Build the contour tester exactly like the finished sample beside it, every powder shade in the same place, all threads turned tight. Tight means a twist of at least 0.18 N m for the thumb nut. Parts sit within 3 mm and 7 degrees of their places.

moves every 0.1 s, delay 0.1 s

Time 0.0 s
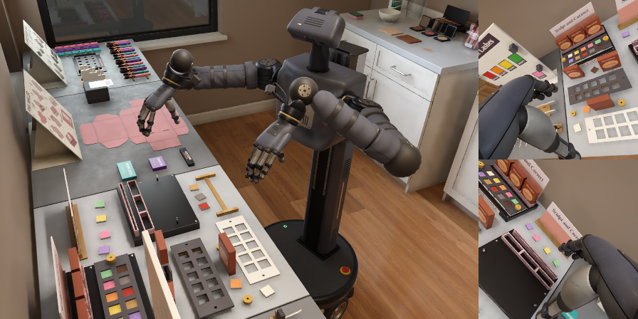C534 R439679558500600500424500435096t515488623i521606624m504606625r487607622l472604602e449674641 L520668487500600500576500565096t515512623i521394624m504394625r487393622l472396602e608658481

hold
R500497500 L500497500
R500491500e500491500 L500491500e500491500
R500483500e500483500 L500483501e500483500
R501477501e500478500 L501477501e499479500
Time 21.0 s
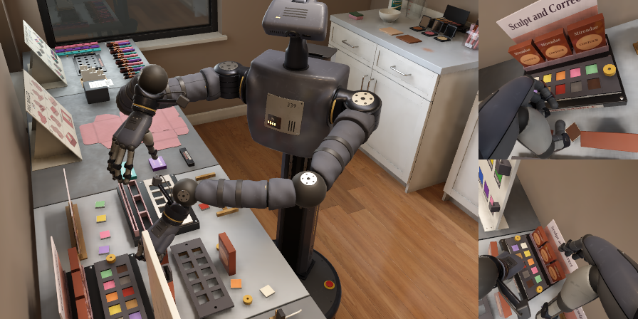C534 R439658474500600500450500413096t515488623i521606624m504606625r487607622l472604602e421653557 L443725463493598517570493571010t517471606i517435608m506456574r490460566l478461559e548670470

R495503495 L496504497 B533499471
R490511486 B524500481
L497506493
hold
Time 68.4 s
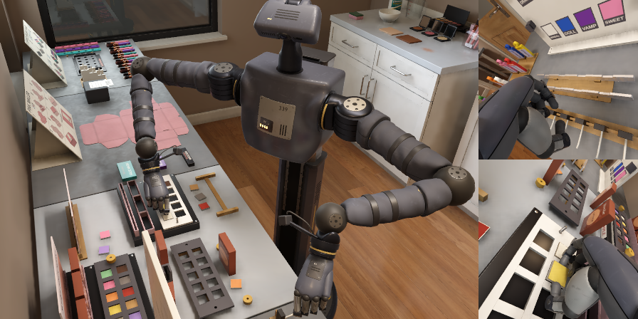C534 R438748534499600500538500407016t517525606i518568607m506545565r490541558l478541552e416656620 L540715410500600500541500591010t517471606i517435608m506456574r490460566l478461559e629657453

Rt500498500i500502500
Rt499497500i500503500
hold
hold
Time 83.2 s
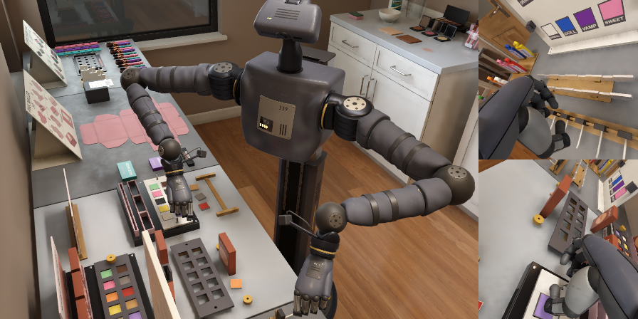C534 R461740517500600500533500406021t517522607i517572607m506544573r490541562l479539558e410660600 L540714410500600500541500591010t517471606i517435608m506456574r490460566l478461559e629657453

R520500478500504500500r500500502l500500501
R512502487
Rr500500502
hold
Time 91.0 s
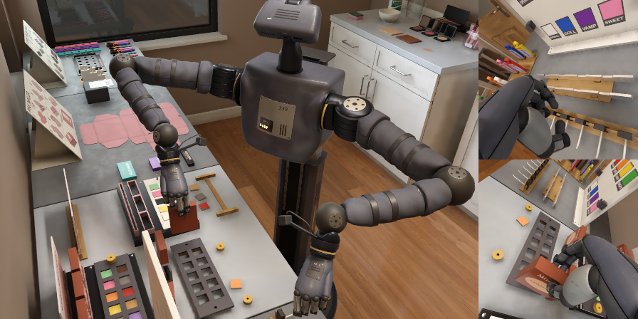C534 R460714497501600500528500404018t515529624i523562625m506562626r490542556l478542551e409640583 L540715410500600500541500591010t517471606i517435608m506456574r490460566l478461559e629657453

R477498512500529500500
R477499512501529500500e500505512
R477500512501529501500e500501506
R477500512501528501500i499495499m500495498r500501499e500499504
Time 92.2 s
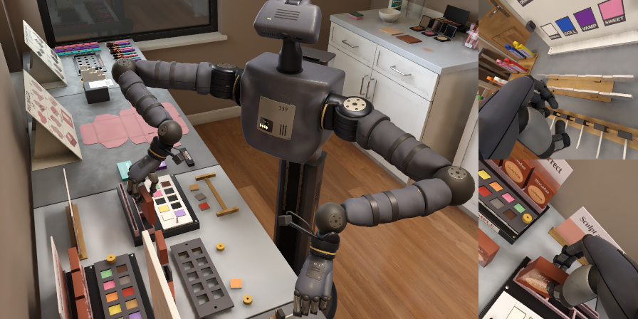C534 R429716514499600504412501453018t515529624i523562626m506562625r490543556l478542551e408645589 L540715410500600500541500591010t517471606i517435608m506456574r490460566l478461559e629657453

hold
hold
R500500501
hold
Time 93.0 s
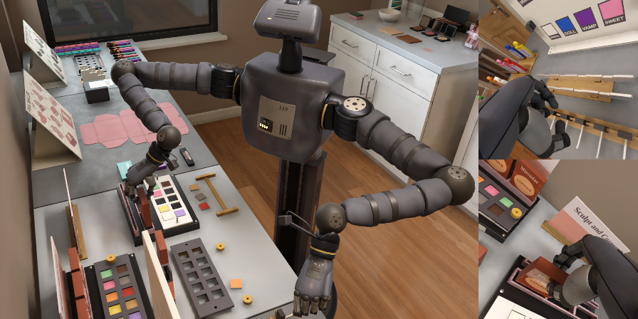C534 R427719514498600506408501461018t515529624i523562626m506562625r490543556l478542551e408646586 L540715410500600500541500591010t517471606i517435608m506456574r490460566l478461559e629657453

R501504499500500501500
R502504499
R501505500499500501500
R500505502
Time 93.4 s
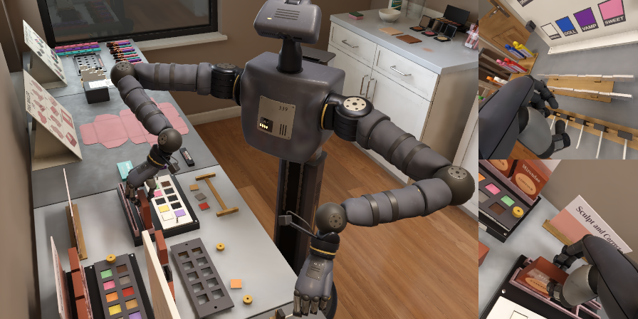C534 R427721514497600505408499461018t515529624i523562626m506562625r490543556l478542551e408647585 L540715410500600500541500591010t517471606i517435608m506456574r490460566l478461559e629657453

R500505503499500499500
R500505502498500499500
R499505501497500499500
R499505501
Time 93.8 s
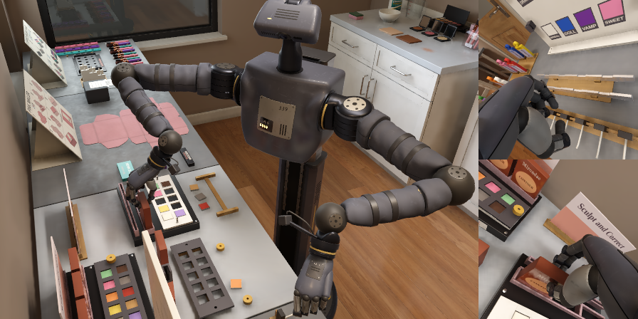C534 R427723515498600503408499461018t515529624i523562626m506562625r490543556l478542551e408648586 L540715410500600500541500591010t517471606i517435608m506456574r490460566l478461559e629657453

R499505502498500499500
R500504502
hold
R500500500
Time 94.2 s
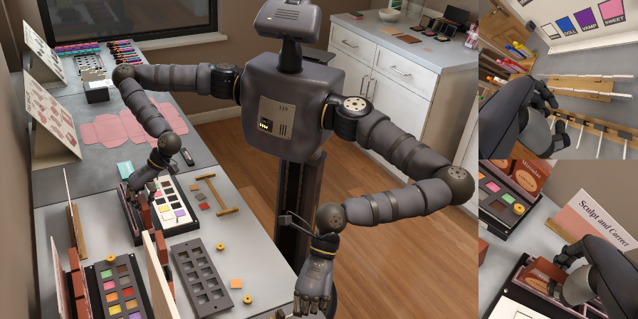C534 R427725515499600500408499461018t515529624i523562626m506562625r490543556l478542551e408649588 L540715410500600500541500591010t517471606i517435608m506456574r490460566l478461559e629657453

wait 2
R500500500t501505499i500497499m500497499
Rt500501500i500499500m500499500
Rt500499500i500501500m500501500
Rt500498500i500503500m500503500
Rt500497500i500504500m500504500
Rt500495500i500507500m500507500r500500501l500500501
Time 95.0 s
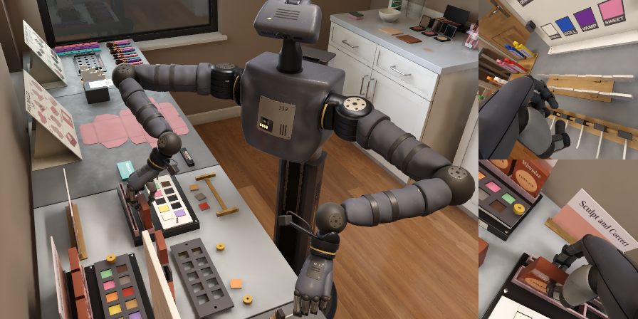C534 R427725515499600500408499461022t515527624i523564626m506564626r490543556l478542551e408649588 L540715410500600500541500591010t517471606i517435608m506456574r490460566l478461559e629657453

Rt500491500i500511500m500510500r500498504l500499504
Rt500493500i500508500r500497505l500499503
Rr500499506l501498505
Rr500500503l500500503
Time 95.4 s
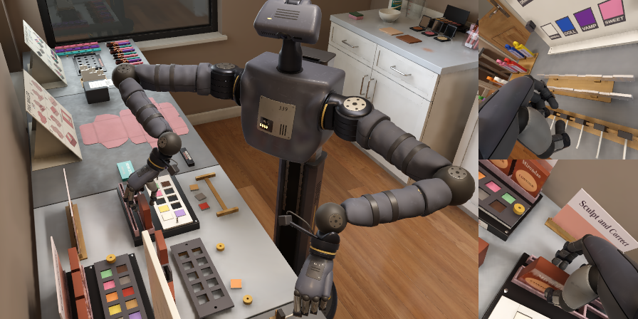C534 R427726515499600500408499461040t515519624i523574626m506574626r490541559l478541554e408650588 L540715410500600500541500591010t517471606i517435608m506456574r490460566l478461559e629657453

Rr500500502l500500503
Rr500500502
R500496500
R500483500r500500502l501500501
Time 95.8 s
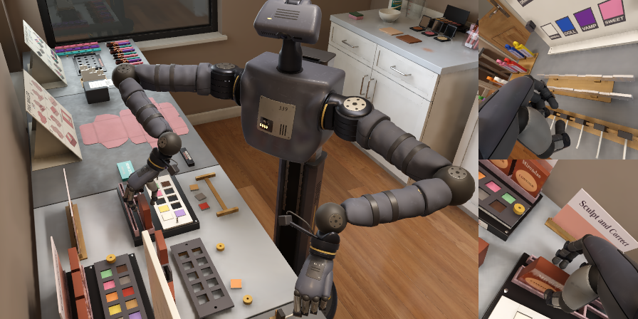C534 R427726515499600501408499461042t515518624i523575626m506575626r490540563l478540557e408650588 L540715410500600500541500591010t517471606i517435608m506456574r490460566l478461559e629657453

R500472501r500500502
R500472501e501488508
R501478500l500499501e500488505
R500489500
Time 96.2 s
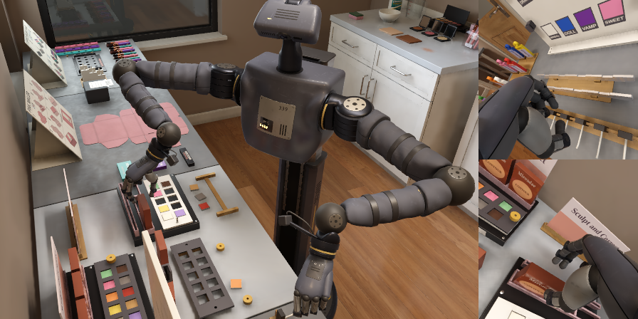C534 R427717515499600500408499461042t515518624i523575626m506575626r490540565l479540559e408646591 L540715410500600500541500591010t517471606i517435608m506456574r490460566l478461559e629657453

R500497500
hold
hold
R500500500 B499500498
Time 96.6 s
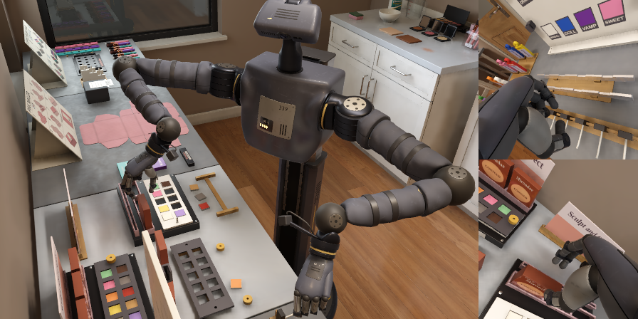C534 R427713515499600501408499461042t515518624i523575626m506575626r490540566l479539559e409644591 L540715410500600500541500591010t517471606i517435608m506456574r490460566l478461559e629657453

B498500491
B497500478
B495500464
R499500502 L498499501 B494500452
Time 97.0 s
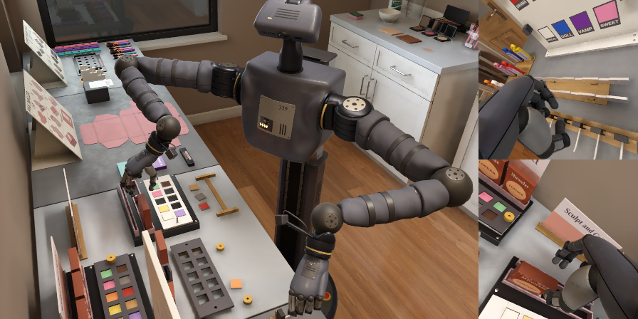C534 R426713520499600501407499464042t515518624i523575626m506575626r490540566l479539559e410644597 L535715411500600500544500590010t517471606i517435608m506456574r490460566l478461559e625657451

B493500443
L499499501 B492500436
R500500501 B491501431
B491501430
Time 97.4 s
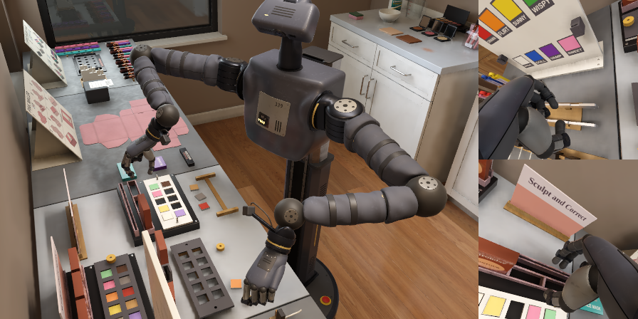C534 R421713545499600501402499480042t515518624i523575626m506575626r490540566l479539559e419644623 L510715419500600500559500581010t517471606i517435608m506456574r490460566l478461559e605657441

B491501431
L500500500 B492501434
B493501440
B494501449
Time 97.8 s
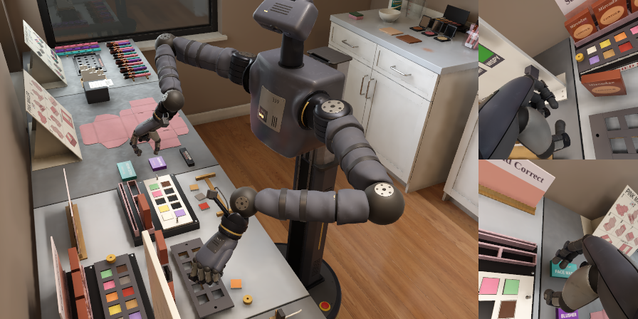C534 R422713576499600501400499502042t515518624i523575626m506575626r490540566l479539559e437644653 L481714434500600500575500566010t517471606i517435608m506456574r490460566l478461559e579657435

B496501459
L501500499 B497500471
R500500498 B499500485
L502500498
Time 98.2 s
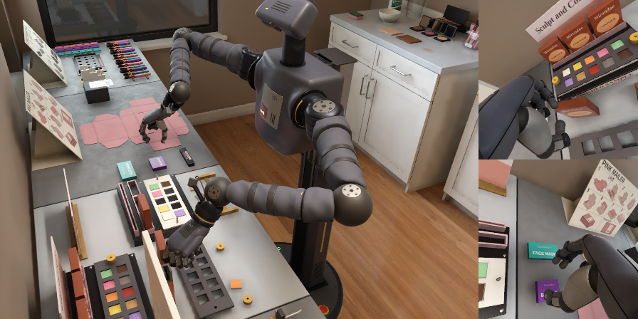C534 R425713594499600501401499515042t515518624i523575626m506575626r490540566l479539559e450644668 L466714445500600500583500556010t517471606i517435608m506456574r490460566l478461559e563657434

hold
R500500499
R500500500 L500500501
hold
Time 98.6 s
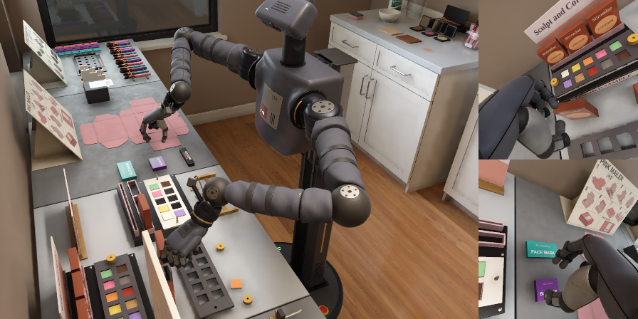C534 R425713594499600501401499515042t515518624i523575626m506575626r490540566l479539559e450644668 L466715445500600500583500556010t517471606i517435608m506456574r490460566l478461559e563657434

hold
hold
L502500500500499500500t500501500i500499500
L509499503500494500500t499509501i499491499
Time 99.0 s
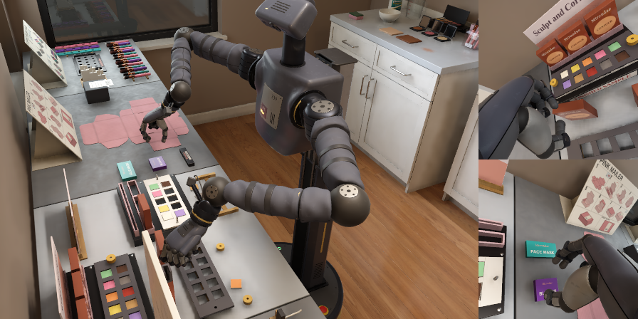C534 R425713594499600501401499516042t515518624i523575626m506575626r490541566l479539559e450644668 L465715445500600500583500555010t517471606i517435608m506456574r490460566l478461559e563657434

L518501507500488500500t499509500i499491500
L527514512500481500500
L534527514500476500500
L535534514500473500500
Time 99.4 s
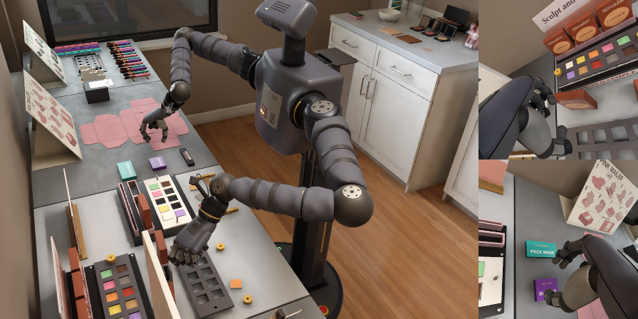C534 R425713594499600501401499516042t515518624i523575626m506575626r490541566l479539559e450644668 L473717448500600500572500569023t516479607i517427608m506456574r490460566l478461559e565658434

L534535514500473500500
L534536514500473500500
L533537514501473500500e490517503
L532538513501473499500e488518503
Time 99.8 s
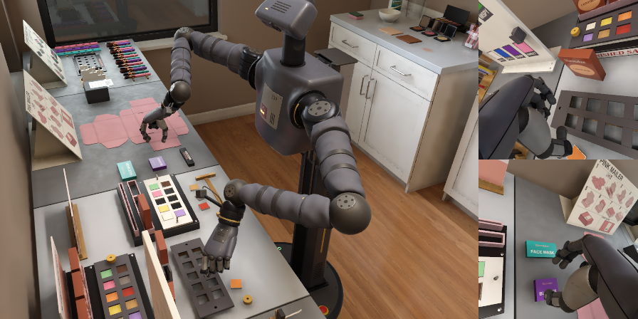C534 R425713594499600501401499515042t515518624i523575626m506575626r490541566l479539559e450644668 L488732454499600500538501592024t516480606i516426608m506456574r490460566l478461559e564665435

L529537511500475499500e488521505
L521531508500481500500e490519506
L512523505500487500500
L505513502
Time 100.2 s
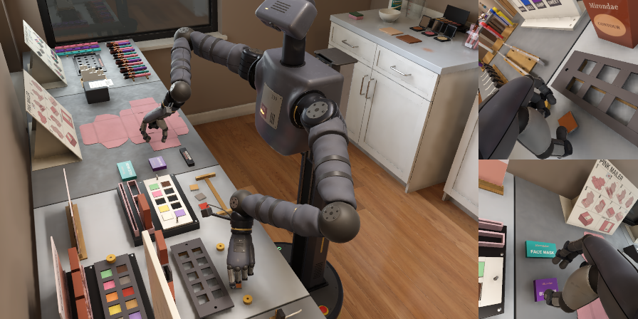C534 R425713594499600501401499515042t515518624i523575626m506575626r490540566l479539559e450644668 L500748459499600500503500600024t516480606i516426608m506456574r490460566l478461559e560673437

hold
hold
L499500500500500500500
Lt500501500
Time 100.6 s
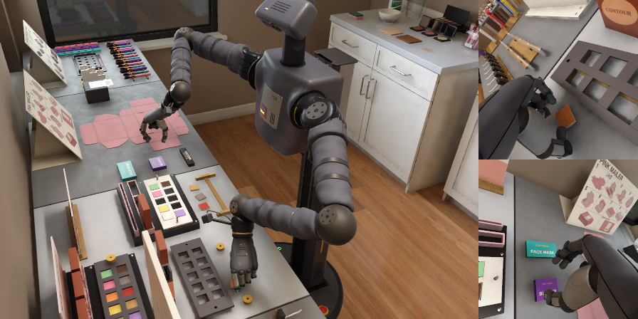C534 R425713594499600501401499515042t515518624i523575626m506575626r490540566l479539559e450644668 L502751460500600500498500600024t516480606i516426608m506456574r490460566l478461559e559675437

L500503501
L500508501
L500512500
L500513500
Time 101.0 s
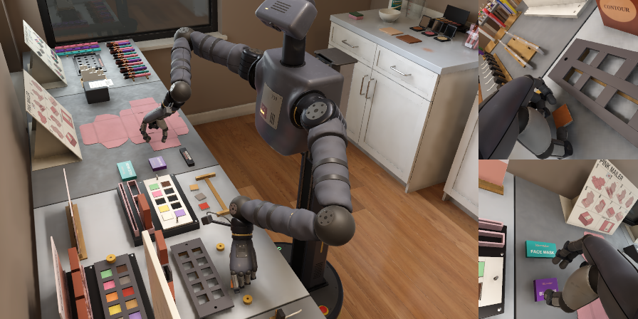C534 R425713594499600501401499515042t515518624i523575626m506575626r490540566l479539559e450644668 L501754460500600500498500600025t516481606i516426608m506456574r490460566l478461559e558676438

L500508500
hold
L500501500i500499500
hold
Lt500496500i500504500
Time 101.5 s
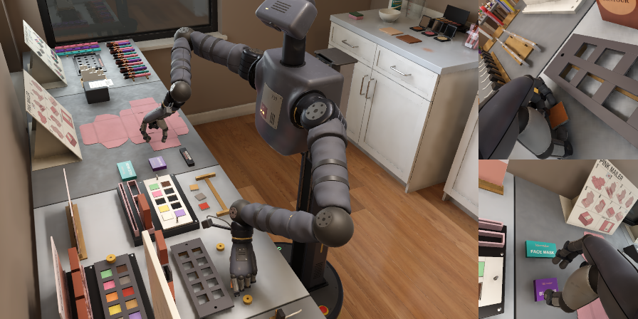C534 R425713594499600501401499515042t515518624i523575626m506575626r490540566l479539559e450644668 L501757460500600500498500600025t516481606i517426607m506456574r490460566l478461559e558677438

Lt501490500
Li500504501
Lt501498500i501504501
Lt499504500i500501500
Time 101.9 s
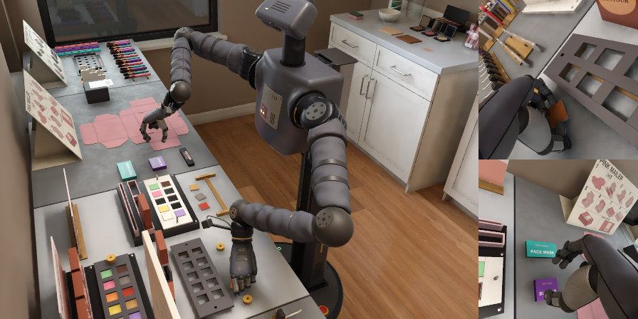C534 R425713594499600501401499515042t515518624i523575626m506575626r490540566l479539559e450644668 L501757460500600500498500600016t517473607i517429608m506456574r490460566l478461559e558677438

Lt499502499i500503499m500500498r500500498l501499498
Lt500499499m500500497r500500497
Lt501497499i501504499m500500497l501500497
R499498502500499500500 L500499501t501497499m500500497r500500497l500500498
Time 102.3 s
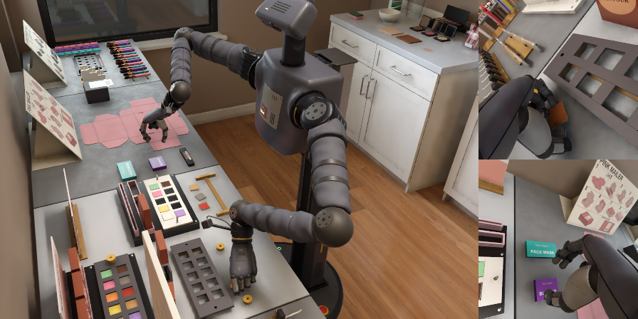C534 R425713594499600501401499515042t515518624i523575626m506575626r490540566l479539559e450644668 L501757460500600500498500600017t517476606i517431607m506456572r490460564l479460558e558677438

R494491508500496500500 L498492505500501500500t500497499i500504499m500500497r500500497l500500498
R488485517500492500500 L495484512500504500500t500496499m500500497r500500497l500499498
R479489530500487500500 L489482527500509500500m500500497r500500497l501499498
R472497540499483500500 L482485541500514500500m500500497l501499498e471508506
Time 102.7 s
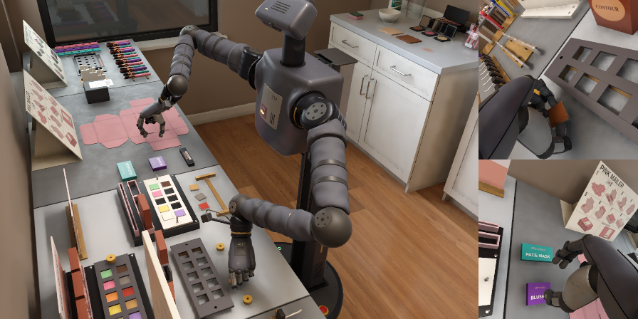C534 R421709599500600501400499506042t515518624i523575626m506575626r490540566l479539559e455644674 L500752464500600500502500600016t517475606i517432607m506456568r490460561l478460555e557677438

R470504543499482500500 L478488548500516500500i501504499m500500497r500499498l500499498e462511510
R471508540499483500500 L477490548500516500500e460513514
R480513527500487500500 L477493547500516500500e460514517
R490515513500492500500 L476494547500516500500r500499499e459513520
